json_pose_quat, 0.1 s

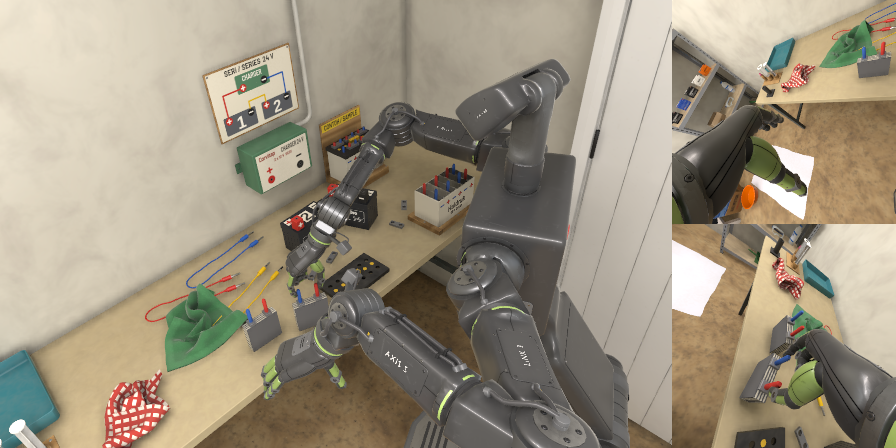R 495 57 135, 0 -1 -100, 69 72 -1, 33, tips 15 15 124, 14 81 125, 6 45 63, -10 41 57, -22 41 52. L 299 401 304, -1 1 -100, -96 -29 1, 96, tips 15 12 123, 21 -106 124, 4 -106 125, -13 -107 122, -28 -104 102. Base. Camera -21 816 1040, 37 -70 -61, -91 -40 -10
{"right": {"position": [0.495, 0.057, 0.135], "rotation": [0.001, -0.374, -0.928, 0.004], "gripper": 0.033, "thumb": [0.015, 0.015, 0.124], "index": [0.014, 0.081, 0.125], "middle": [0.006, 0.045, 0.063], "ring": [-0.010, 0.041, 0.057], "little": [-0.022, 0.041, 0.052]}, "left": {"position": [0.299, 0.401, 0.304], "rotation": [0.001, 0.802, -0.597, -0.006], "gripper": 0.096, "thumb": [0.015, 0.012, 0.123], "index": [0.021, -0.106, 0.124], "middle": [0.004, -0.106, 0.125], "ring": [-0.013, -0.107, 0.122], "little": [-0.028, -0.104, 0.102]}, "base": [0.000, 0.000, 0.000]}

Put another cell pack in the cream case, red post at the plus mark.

{"right": {"position": [0.496, 0.057, 0.146], "gripper": 0.019, "thumb": [0.016, 0.038, 0.119], "index": [0.017, 0.055, 0.120], "ring": [-0.011, 0.042, 0.056], "little": [-0.021, 0.041, 0.051]}}
